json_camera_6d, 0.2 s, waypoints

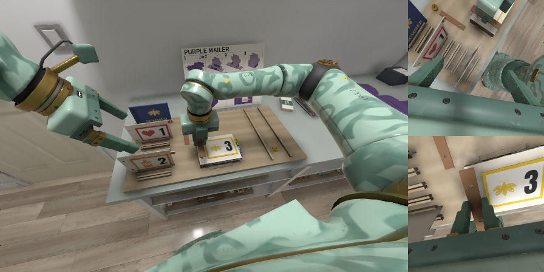R -15 20 490, -2 63 78, 98 -13 12, 21. L -183 -15 318, 40 37 84, 51 67 -54, 110. Base. Head -21 51. Camera 505, 0 -63 -78
{"right": {"position": [-0.015, 0.020, 0.490], "rotation": [-0.180, -0.768, 0.615, 0.984, -0.130, 0.124], "gripper": 0.021}, "left": {"position": [-0.183, -0.015, 0.318], "rotation": [0.760, -0.645, -0.081, 0.512, 0.671, -0.537], "gripper": 0.110}, "base": [0.000, 0.000, 0.000], "head": [-0.366, 0.894]}

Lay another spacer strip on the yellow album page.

{"right": {"position": [-0.014, 0.023, 0.492], "rotation": [-0.180, -0.765, 0.618, 0.984, -0.131, 0.124], "gripper": 0.000}, "left": {"position": [-0.183, -0.015, 0.318], "rotation": [0.760, -0.645, -0.081, 0.512, 0.671, -0.536], "gripper": 0.110}, "base": [0.000, 0.000, 0.000], "head": [-0.365, 0.894]}
